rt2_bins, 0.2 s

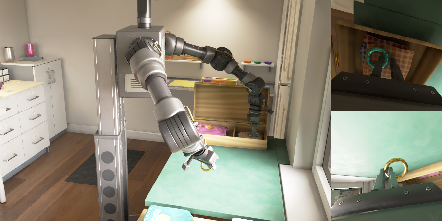R 351 -193 84, 43 51 -74, -75 66 2, 10. L 632 284 46, 3 3 -100, -21 -98 -3, 22. Base. Camera 209 -1473 742, -4 95 -31, 100 4 1

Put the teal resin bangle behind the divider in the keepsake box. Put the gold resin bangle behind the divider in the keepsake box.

0 128 128 128 128 128 128 237 128 128 135 129 128 129 205 128 128 128
